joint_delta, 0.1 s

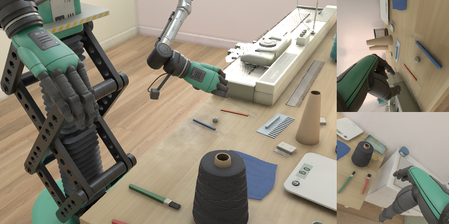R joints 84 90 -92 131 -126 56 -128, 421 -308 287, 0 0 -100, 100 0 0, 96, tips 15 -12 123, 21 106 124, 4 106 125, -13 107 122, -28 104 102. L joints 43 40 -92 103 -11 -98 57, 400 232 76, 8 77 -63, -99 11 0, 17, tips 15 -24 124, 15 -69 125, 7 -43 74, -10 -40 66, -22 -39 59. Torso joints 328. Camera 897 -634 586, -54 68 -50, 79 61 -4

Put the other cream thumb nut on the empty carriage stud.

L492426484417473506490499t500500500i500500500m500500499r500500500l500500500
